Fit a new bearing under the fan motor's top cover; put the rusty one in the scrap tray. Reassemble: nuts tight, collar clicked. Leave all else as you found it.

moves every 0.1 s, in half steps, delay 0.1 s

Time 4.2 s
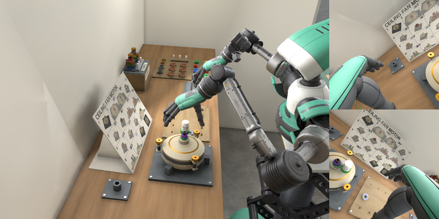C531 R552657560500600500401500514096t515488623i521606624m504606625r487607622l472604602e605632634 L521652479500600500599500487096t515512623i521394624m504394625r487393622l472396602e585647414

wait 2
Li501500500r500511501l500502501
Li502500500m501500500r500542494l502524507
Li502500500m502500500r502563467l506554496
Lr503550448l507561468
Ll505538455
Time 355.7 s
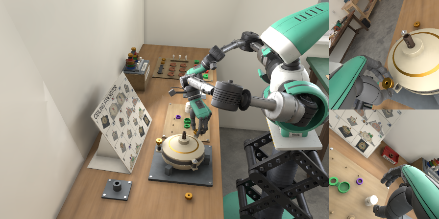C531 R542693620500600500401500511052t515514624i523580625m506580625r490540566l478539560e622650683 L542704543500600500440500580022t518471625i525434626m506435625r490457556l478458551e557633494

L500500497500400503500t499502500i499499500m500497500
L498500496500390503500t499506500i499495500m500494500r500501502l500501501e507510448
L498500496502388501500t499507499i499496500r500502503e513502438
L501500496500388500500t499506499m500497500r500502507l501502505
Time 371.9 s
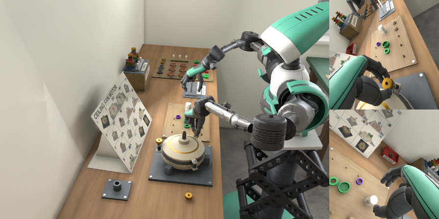C531 R542693620500600500401500511052t515514624i523580625m506580625r490540566l478539560e622650683 L540705542499600499513499401018t514470624i524436626m506439625r490457555l478459551e581639447

L506500502498608496500
L507500504498616496500
L506500502500618494500e438512586
L506500502498618496500
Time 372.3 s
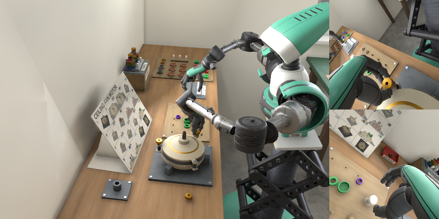C531 R542693621500600500401500511052t515514624i523580625m506580625r490540566l478539560e622650683 L540705543498600499440498420018t515471624i524436626m506440624r490457555l478459551e569647458

L506500502497618497500t504481494m500505498e453490596
L504500501497616497500e463482594
L503498500497616497500
L503500500497616497500e481472578
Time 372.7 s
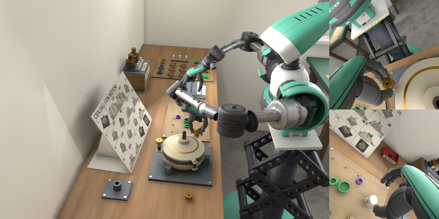C531 R542693621500600500401500511052t515514624i523580625m506580625r490540566l478539560e622650683 L541705543499600500400499495018t516471624i524436626m506440624r490457555l478459551e559646477

L503500500498616499500e492446566
L501498498498616499500e499446551
L498500499498610499500e505448538
L497500497498572499500
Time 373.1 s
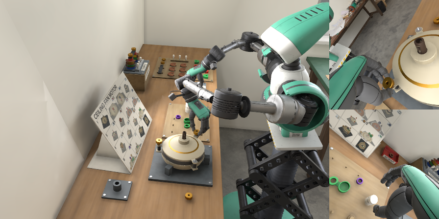C531 R542693620500600500401500511052t515514624i523580625m506580625r490540566l478539560e622650683 L542705543500600500432499573017t517470624i524435626m506439625r490457555l478459551e557638491

Lt502483494i498513495
hold
hold
L500500500500500500500
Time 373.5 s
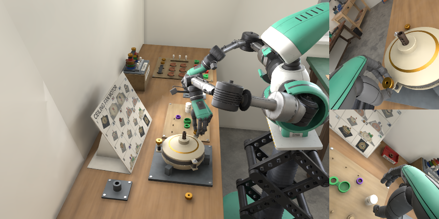C531 R542693620500600500401500511052t515514624i523580625m506580625r490540566l478539560e622650683 L542705543500600500458500591017t515470624i524435626m506439625r490457555l478459551e557634494

hold
hold
hold
L500500500500500500500
hold
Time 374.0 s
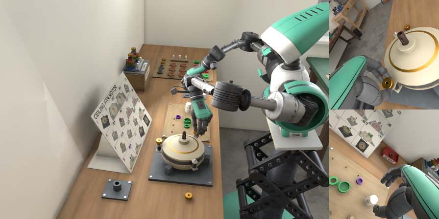C531 R542693620500600500401500511052t515514624i523580625m506580625r490540566l478539560e622650683 L542705543500600499459501591017t516470624i524436625m506439625r490457555l478459551e557633494

hold
hold
hold
L500500500500500500500
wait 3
L497498500502488501500t502489497i499507498m500503499
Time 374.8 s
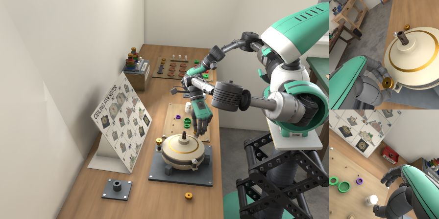C531 R542693620500600500401500511052t515514624i523580625m506580625r490540566l478539560e622650683 L542705543500600499459501591017t516470624i524435625m506439625r490457555l478459551e557634494

L497498500502474501500t500498500i500501500m500501500
L497498500502460501500t500501500i500499500m500499500
L497498500502446501500t501502500i500499500e499506492
L496500499502422501500t501502500i500498500m500499500
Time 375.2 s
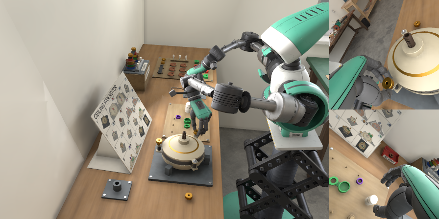C531 R542693620500600500401500511052t515514624i523580625m506580625r490540566l478539560e622650683 L542705543500600500440500580021t515472624i525434626m507437625r490457555l478459551e557635493

L497500497500402500500t501502500i500497500m500498500e503514466
L500500497500392500500t501506500i499494500m500493499r500502502l500501502
L501500498502390501500t500505500i499496500m500492499r500501504l500501503e513506438
L501500498502388501500t500503500m500495500r500502507l501502506
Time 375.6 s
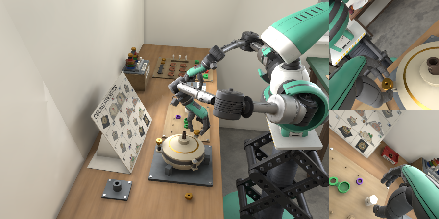C531 R542693620500600500401500511052t515514624i523580625m506580625r490540566l478539560e622650683 L541705543499600499402500520030t516476624i524429626m507432625r490458557l478459552e558637486

L501498498502388501500l501500504e530500415
L503500497502388501500r500501503l500500502e538492414
L504500498502390501500r500500502l500500502
L503498500502390501500r500500502e555488413
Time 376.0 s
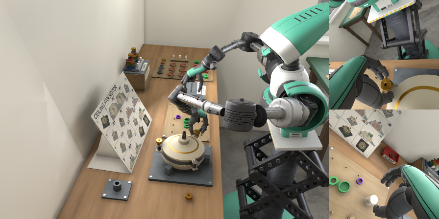C531 R542693620500600500401500511052t515514624i523580625m506580625r490540566l478539560e622650683 L541705543500600498420499441034t515478624i524428626m507428625r490459563l478460556e564637469

L503500500502390501500
L503500500503392503500r500500502l500500502e561476434
L503498500502398504500
L503498500500414503500e541450479
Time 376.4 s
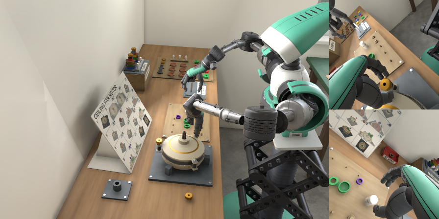C531 R542693620500600500401500511052t515514624i523580625m506580625r490540566l478539560e622650683 L541705542500600499487499401034t515478624i524428626m507428625r490459565l478461559e576634453

L504502501502432501500
L502500501502442501500
L500498500500444500500
L501498498500444500500e510452522
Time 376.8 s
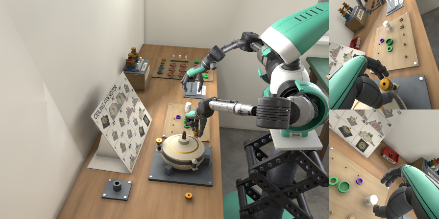C531 R542693620500600500401500511052t515514624i523580625m506580625r490540566l478539560e622650683 L541705543500600500537500407034t515478624i524428626m507428625r490459566l478460559e583623451

L503498500500444500500e502490507
L502498501500444500500e492526491
L499498502500442503500e485542487
L496500502500424503500e469550500
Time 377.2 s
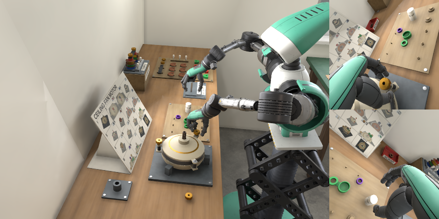C531 R542693620500600500401500511052t515514624i523580625m506580625r490540566l478539560e622650683 L542705543501600500571499430034t515478624i524428626m507428625r490459566l478460559e583620453

L497498503502402501500
L497496503502392501500
L499498504500388503500
L500500503499388502500e439486610
